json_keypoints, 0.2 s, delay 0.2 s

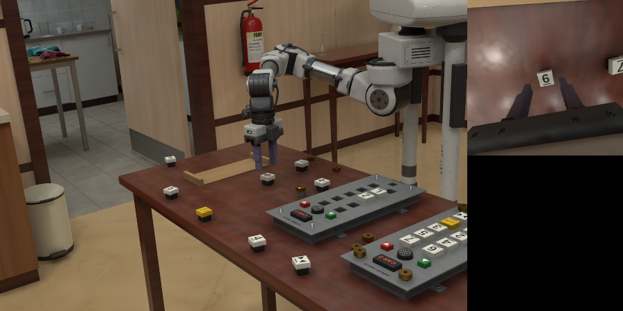R 627 114 65, -1 0 -100, -76 -64 1, 48. Base. Camera 781 1646 585, -4 -95 -30, -99 7 -8
{"arm": {"points": [627.8, 114.0, 184.7, 652.9, 135.5, 64.5, 600.9, 91.8, 65.0]}, "base": [0.0, 0.0, 0.000]}

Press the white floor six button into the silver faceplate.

{"arm": {"points": [626.9, 113.3, 153.6, 652.0, 134.6, 33.4, 599.7, 91.3, 33.9]}, "base": [-0.1, -0.1, 0.000]}
